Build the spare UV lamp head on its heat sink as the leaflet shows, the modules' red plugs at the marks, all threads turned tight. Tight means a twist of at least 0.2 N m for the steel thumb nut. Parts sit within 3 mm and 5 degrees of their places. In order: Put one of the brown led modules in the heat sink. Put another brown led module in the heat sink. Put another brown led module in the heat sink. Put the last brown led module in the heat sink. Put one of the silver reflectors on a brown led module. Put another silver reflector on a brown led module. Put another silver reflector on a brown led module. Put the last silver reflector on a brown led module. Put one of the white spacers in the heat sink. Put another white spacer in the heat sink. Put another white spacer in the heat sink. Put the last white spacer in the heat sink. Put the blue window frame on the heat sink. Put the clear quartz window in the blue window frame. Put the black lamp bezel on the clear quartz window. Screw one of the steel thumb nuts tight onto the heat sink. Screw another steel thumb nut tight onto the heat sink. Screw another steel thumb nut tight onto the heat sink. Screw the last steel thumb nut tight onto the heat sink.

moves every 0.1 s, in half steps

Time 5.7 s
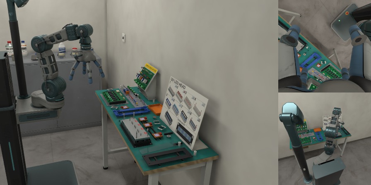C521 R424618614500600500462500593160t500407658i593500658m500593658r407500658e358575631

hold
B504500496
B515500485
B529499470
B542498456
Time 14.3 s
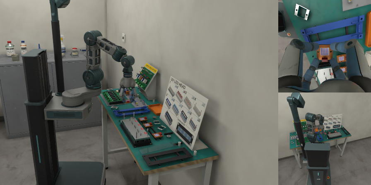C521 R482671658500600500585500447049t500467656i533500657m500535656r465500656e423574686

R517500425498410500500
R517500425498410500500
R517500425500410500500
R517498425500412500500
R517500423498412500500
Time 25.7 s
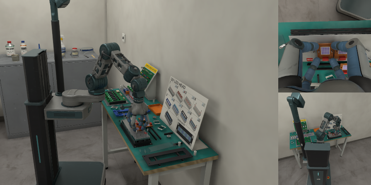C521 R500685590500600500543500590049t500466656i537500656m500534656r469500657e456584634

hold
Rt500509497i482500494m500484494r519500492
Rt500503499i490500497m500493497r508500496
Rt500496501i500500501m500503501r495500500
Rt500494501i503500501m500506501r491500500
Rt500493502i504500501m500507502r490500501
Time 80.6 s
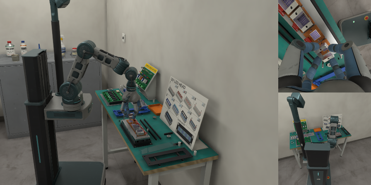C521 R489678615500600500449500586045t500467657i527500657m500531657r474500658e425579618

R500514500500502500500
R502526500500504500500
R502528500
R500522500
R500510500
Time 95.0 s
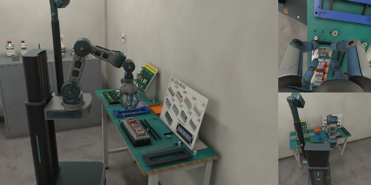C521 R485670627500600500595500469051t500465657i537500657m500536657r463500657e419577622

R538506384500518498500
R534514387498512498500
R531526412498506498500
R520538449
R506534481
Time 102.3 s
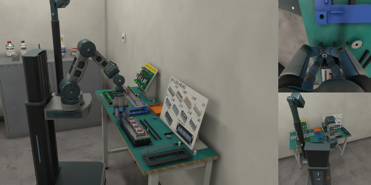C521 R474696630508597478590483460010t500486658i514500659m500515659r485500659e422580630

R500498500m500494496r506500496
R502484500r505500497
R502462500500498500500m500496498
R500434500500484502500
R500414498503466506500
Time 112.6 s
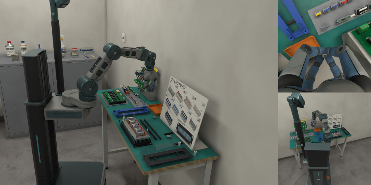C521 R522666699508598518576482563010t500486657i513500657m500515657r485500657e456588651

R471500425492570513500
R471498427491572511500
R473500429491572509500
R473500429491572505500
R473500427491572505500
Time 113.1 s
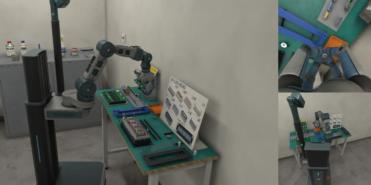C521 R514666679507600506600492503010t500486657i513500657m500515657r485500657e447582644

R473500427490574503500
R473500427490572501500
R471500427490572499500
R470498423490570497500e467496476
R470500421491566495500
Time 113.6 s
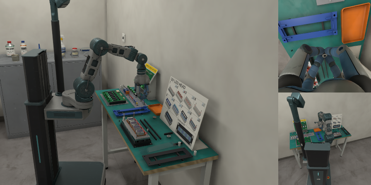C521 R506666659507600493581490442010t500486657i513500657m500515657r485500657e438579639

R468500417491564495500
R467500413491560495500
R467500409493552495500
R462502402493542495500
R465508414495528495500
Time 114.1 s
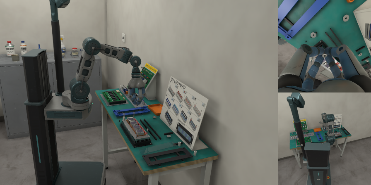C521 R497666635506598484541483411010t500486657i513500657m500515657r485500657e428577631

R476514436498514496500
R485512464
R494506485
hold
hold
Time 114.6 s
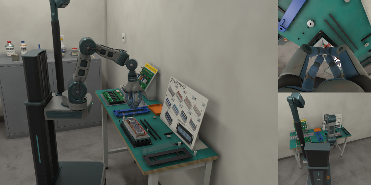C521 R493669626506598482535481408010t500486657i513500657m500515657r485500657e424576627

R502514500
R502528500
R502530500
R500524500
hold
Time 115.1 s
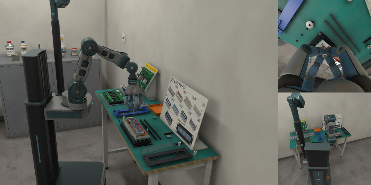C521 R493674626506598482535481408010t500486657i513500657m500515657r485500657e427577628

R500504500
hold
hold
R500520500
R500542500
R500550500
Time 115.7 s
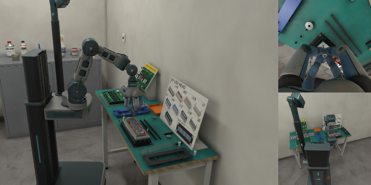C521 R493679626506598482535481408010t500486657i513500657m500515657r485500657e429578628

R500544500
R500526500
R500510500
hold
hold
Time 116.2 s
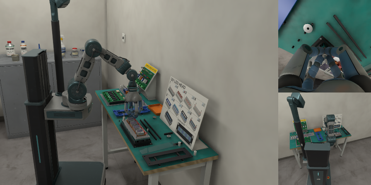C521 R493685626506598482535481408010t500486657i513500657m500515657r485500657e432579629

Rt500501500i497500499m500498499r503500499
Rt500499500i499500500m500501500r501500500
Rt500498500i502500500m500502500r498500500
Rt500496500i504500500m500504500r496500500
hold
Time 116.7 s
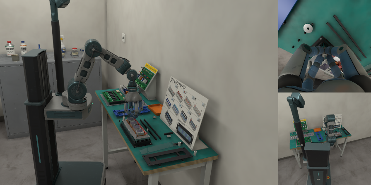C521 R493685626506598482535481408014t500483657i516500658m500517657r483500658e432579629

Ri504500500m500502500
Rm500501500
hold
hold
hold
R500492500
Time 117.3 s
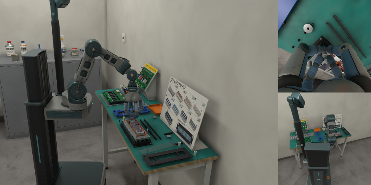C521 R493685626506598482535481408019t500481658i519500658m500519657r481500658e432579629

R500480500
R500462500502502502500
R500440500504502501500
R500432500511500505500
R500438498521500507500
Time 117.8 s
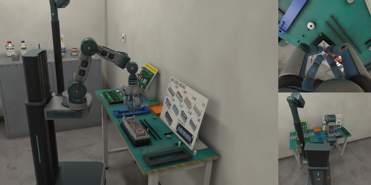C521 R493672627504599488535487407019t500481658i519500658m500519657r481500658e427577627

R501450496525500509500
R501460494519500508500
R502472498511500505500
hold
R500498500
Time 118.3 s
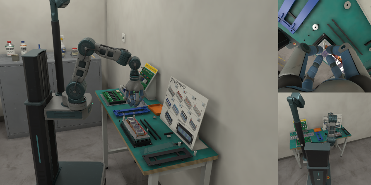C521 R493664626500600500535500407019t500481658i519500658m500519657r481500658e425576623

hold
hold
hold
B499500496
B498500489
B496500479
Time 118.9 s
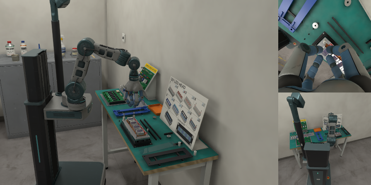C521 R492664624500600500533500406019t500481658i519500658m500519657r481500658e424576623

R500500498 B494500471
B492500463
B490500456
R500500498 B489501449
B488501443
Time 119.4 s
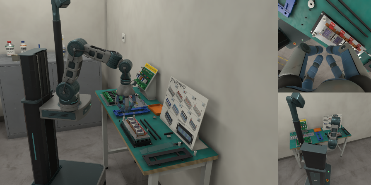C521 R479665604500600500517500402019t500481658i519500658m500519657r481500658e413576616

B486501438
R498498500 B485501434
R498498500 B485501429
B484501425
B483501421
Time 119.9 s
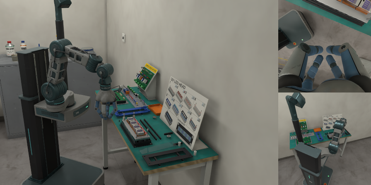C521 R452665579500600500490500400019t500481658i519500658m500519657r481500658e392576608

B482501420
B482501419
R500500500 B483502419
B483502419
B483502421
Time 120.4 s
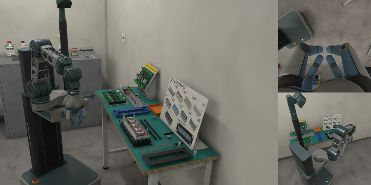C521 R413664560500600500460500408019t500481658i519500658m500519657r481500658e365576606

B483502425
B484501428
B485501432
B486501435
B488501440
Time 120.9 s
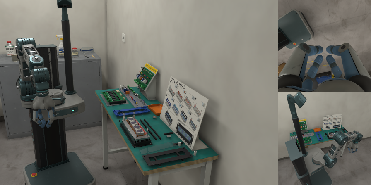C521 R377664554500600500437500422019t500481658i519500658m500519657r481500658e342576611

B489501447
B490501454
B492501462
B494501470
R502500500 B495501477
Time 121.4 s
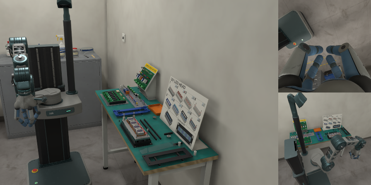C521 R356664555500600500426500432019t500481658i519500658m500519657r481500658e329576617

R502500502 B497501485
B499501493
B504501498
R502500498 B510501499
B518501498
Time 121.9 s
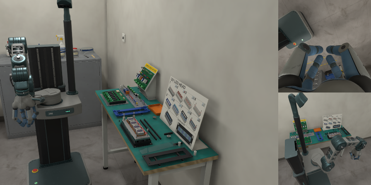C521 R356664553500600500426500433019t500481658i519500658m500519657r481500658e329576617

B526501496
B533500494
B539500492
R500500500 B545500493
B551500494
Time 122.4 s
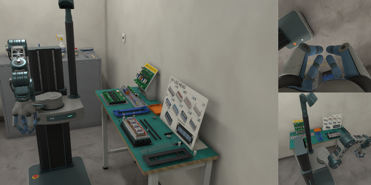C521 R365664534500600500426500433019t500481658i519500658m500519657r481500658e336576599

B557499494
B561499494
B565499495
B567499497
B569499497
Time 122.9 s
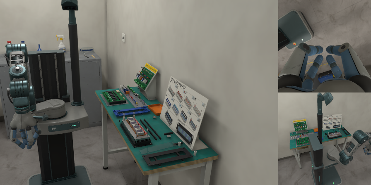C521 R377664501500600500425500434019t500481658i519500658m500519657r481500658e349576568

B571499497
B571499498
B570499499
B568499500
B566499500
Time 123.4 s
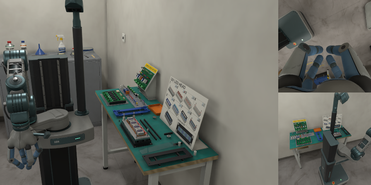C521 R391664466500600500425500434019t500481658i519500658m500519657r481500658e363576532

B563499501
B559499501
B554499502
B548499502
B542499502
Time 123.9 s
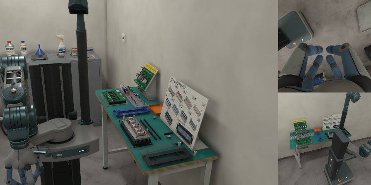C521 R402664438500600500425500434019t500481658i519500658m500519657r481500658e375576503

B536499502
B529499503
B522499503
B514499502
B506499501
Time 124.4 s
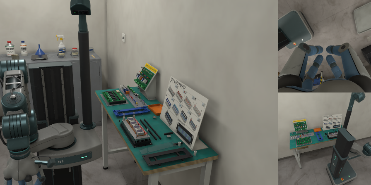C521 R408665426500600500425500434019t500481658i519500658m500519657r481500658e381576490

B502499503
B501499508
B501499515
B502500523
B503500531
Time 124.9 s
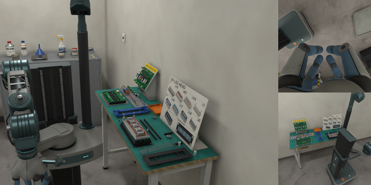C521 R415664426500600500429500430019t500481658i519500658m500519657r481500658e384576488

R502500500 B504500539
B504500545
B505500551
R502500500 B506500557
B507500563
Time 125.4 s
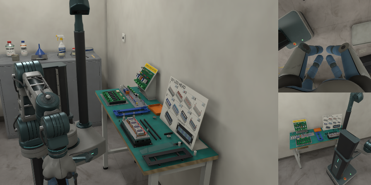C521 R439664429500600500443500418019t500481658i519500658m500519657r481500658e396576485

B507500568
R500500502 B507500573
B508500577
B508500580
B508500582
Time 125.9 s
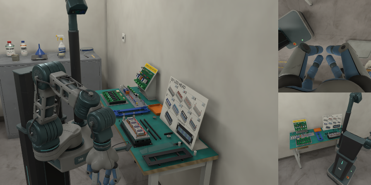C521 R473665443500600500468500405019t500481658i519500658m500519657r481500658e416576483

R500500500500498500500 B509500584
B509500585
R502500500 B509500586
B509500586
B509500585
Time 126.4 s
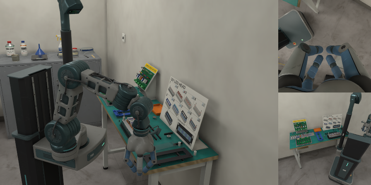C521 R505664468500600500500500400019t500481658i519500658m500519657r481500658e438576489

B508500583
B508500580
B508500577
B508500573
B508500569
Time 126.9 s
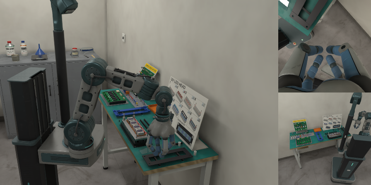C521 R526664498500600500528500404019t500481658i519500658m500519657r481500658e456576500

B507500564
B506500558
R498500498 B505500551
B505500544
B505500538
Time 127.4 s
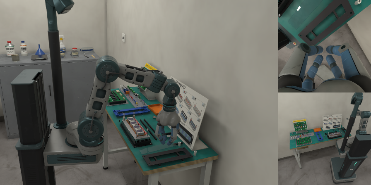C521 R535665522500600500547500411019t500481658i519500658m500519657r481500658e467576510

B504500531
B502500523
R500498498500502500500 B502499514
B501499506
hold
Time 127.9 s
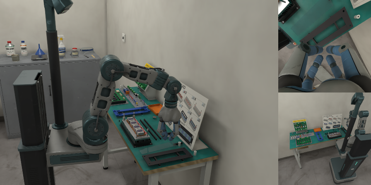C521 R537664530500600500552500414019t500481658i519500658m500519657r481500658e470576515

hold
hold
hold
hold
R502500502 B500500500
R517500506500494500500
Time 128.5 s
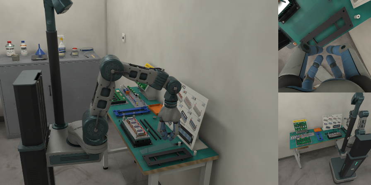C521 R537664530500600500551500414019t500481658i519500658m500519657r481500658e470576515

R536500512502482500500
R552500516504460501500
R559500517506438501500
R559500519508422499500
R555500517508414499500
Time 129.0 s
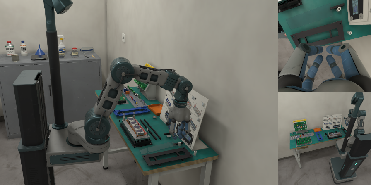C521 R550664534498600504582503443019t500481658i519500658m500519657r481500658e483580517

R548500514510410497500
R548502514512410497500
R546502514511410495500
R548502514511410493500e554536495
R548504514511412493500e558540495
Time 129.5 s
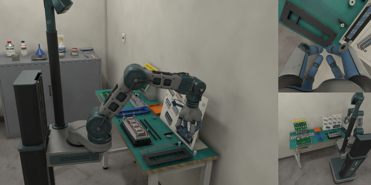C521 R563664538496599511597502523019t500481658i519500658m500519657r481500658e497587518

R550508514513414492500e564540500
R555514517513418490500e569542506
R555520517511428491500
R542528513509450493500
R527532509505474495500
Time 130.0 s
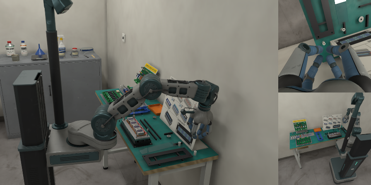C521 R576669542493598517562491578019t500481658i519500658m500519657r481500658e514598519

R513522504502490498500
hold
hold
hold
hold
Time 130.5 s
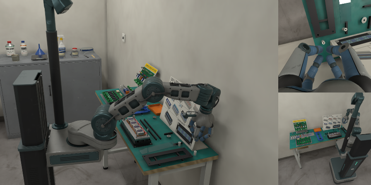C521 R577672542493598518558490581019t500481658i519500658m500519657r481500658e515601519

R499518504
R499538506
R497560508
R497570512
R496566513e494542497
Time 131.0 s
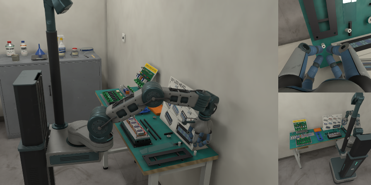C521 R577683544493598518558490581019t500481658i519500658m500519657r481500658e515607518

R499554508
R498540502
R500530502
R500524502
R500520500
